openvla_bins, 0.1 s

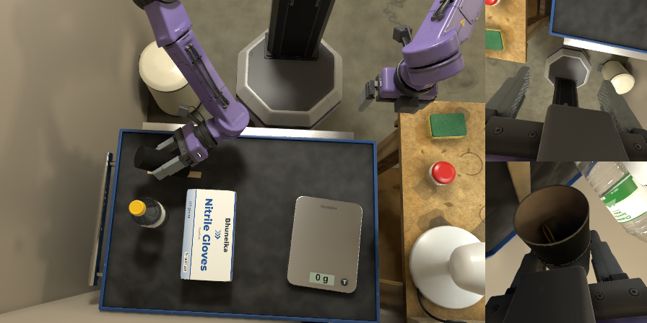R -207 6 1027, -86 50 12, 29 67 -69, 58. L 296 -116 857, 0 22 98, -100 -5 2, 94. Camera 1080, 0 -22 -98

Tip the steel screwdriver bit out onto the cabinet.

141 124 129 132 124 135 145 128 128 128 128 128 128 255
